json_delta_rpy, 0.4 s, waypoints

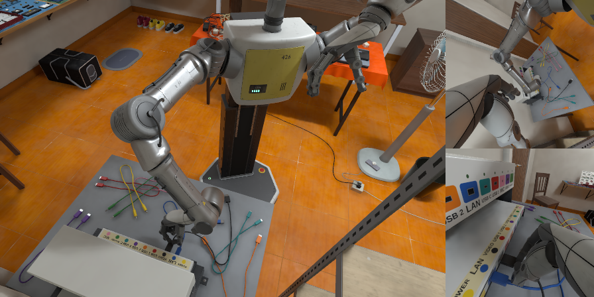R 544 -441 54, 38 -21 -90, -55 -84 -3, 0, tips 18 42 123, 20 58 125, 7 47 75, -10 44 67. L 439 30 567, 51 0 -86, 13 99 8, 104, tips 9 10 133, 25 -112 135, 7 -113 135, -11 -113 131. Base. Camera 879 -369 923, -63 17 -76, 21 98 4

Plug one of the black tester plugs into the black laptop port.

{"right": {"position": {"x": 12.7, "y": -7.2, "z": 0.0}, "rotation": {"roll": 0.0, "pitch": -0.1, "yaw": 0.0}, "thumb": {"thumb_x": 0.9, "thumb_y": 5.5, "thumb_z": -2.4}, "index": {"index_x": 1.1, "index_y": -6.0, "index_z": -2.8}, "middle": {"middle_x": 0.0, "middle_y": 0.0, "middle_z": 1.0}, "ring": {"ring_x": 0.0, "ring_y": -0.3, "ring_z": 0.3}}, "left": {"position": {"x": 0.6, "y": 0.6, "z": -0.3}, "rotation": {"roll": 0.0, "pitch": 0.1, "yaw": 0.0}, "thumb": {"thumb_x": 0.0, "thumb_y": -0.1, "thumb_z": 0.0}, "middle": {"middle_x": 0.0, "middle_y": 0.1, "middle_z": 0.0}}, "base": {"forward": -0.2, "left": 0.1, "turn_left": 0.0}}
